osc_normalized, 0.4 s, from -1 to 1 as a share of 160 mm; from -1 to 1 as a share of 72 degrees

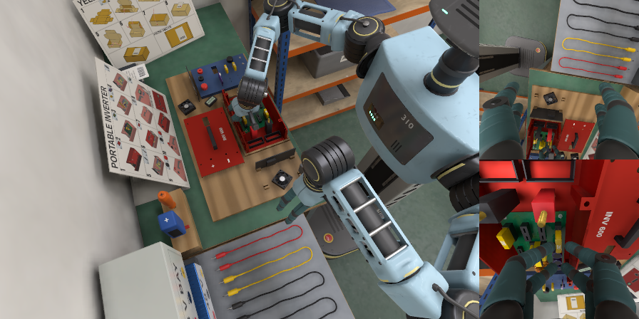R 409 -307 81, 4 -37 -93, 100 3 3, 13, tips 18 -13 131, 19 16 131, -19 10 131, -19 -10 131. L 378 94 232, 0 0 -100, 98 18 0, 112, tips 19 66 131, 19 -66 131, -19 -66 131, -19 66 131. Base. Camera 563 249 896, -9 -43 -90, -94 33 -6

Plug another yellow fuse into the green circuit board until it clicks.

[0.003, -0.002, 0.013, -0.003, 0.006, -0.002, 0.80, 0.000, 0.011, 0.000, 0.000, -0.031, -0.004, 0.000, 0.008, 0.001, 0.000, -0.006, 0.001, 0.000, 0.000, 0.000, 0.000, 0.000, 0.000, -1.00, 0.000, 0.000, 0.000, 0.000, 0.000, 0.000, 0.000, 0.000, 0.000, 0.000, 0.000, 0.000, 0.000, 0.000, 0.000]
